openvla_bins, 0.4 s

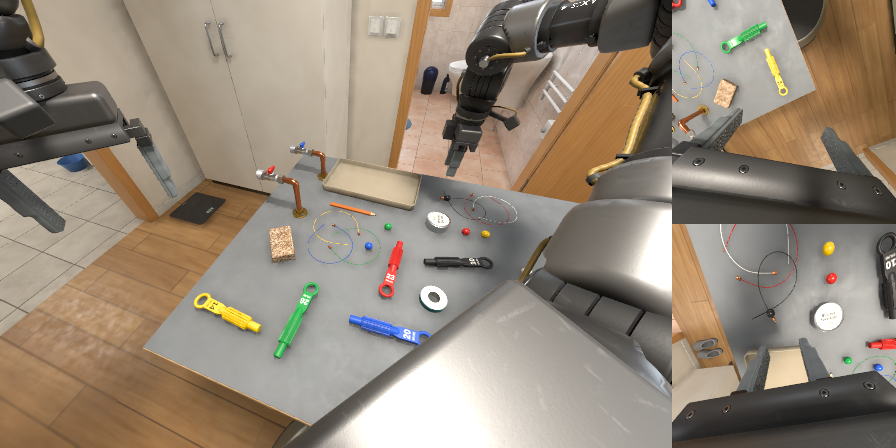R 302 -153 642, 0 69 72, -23 70 -68, 42. L -270 -27 297, 0 69 72, -86 37 -36, 110. Base. Head -31 46. Camera 488, 0 -69 -72

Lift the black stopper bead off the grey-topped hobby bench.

153 154 165 129 112 111 97 128 128 128 128 128 128 255 128 128 128 128 128
